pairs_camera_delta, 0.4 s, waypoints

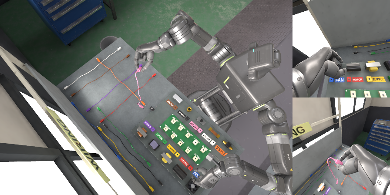R -25 -129 759, -28 78 56, -89 -43 16, 1, tips 16 36 124, 16 58 125, 7 45 63, -10 43 56, -22 42 51. L 253 399 902, -32 15 94, 46 -84 29, 11, tips 15 -28 124, 15 -65 125, 6 -44 74, -10 -40 66, -22 -39 60. Base. Camera 1169, -1 -33 -94

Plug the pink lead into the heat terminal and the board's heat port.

R: position x=+24 y=+57 z=-21 rotation rx=-0.3 ry=-1.3 rz=-3.8 grip=-1 thumb thumb_x=+2 thumb_y=+14 thumb_z=-5 index index_x=+3 index_y=-17 index_z=-7 ring ring_x=+0 ring_y=+0 ring_z=+0 little little_x=+0 little_y=+0 little_z=+0 | L: position x=+0 y=+0 z=+0 grip=+1 thumb thumb_x=+0 thumb_y=+0 thumb_z=+0 index index_x=+0 index_y=+0 index_z=+0 middle middle_x=+0 middle_y=+0 middle_z=+0 ring ring_x=+0 ring_y=+0 ring_z=+0 little little_x=+0 little_y=+0 little_z=-1 | base forward=+6 left=-21 turn_left=-3.8
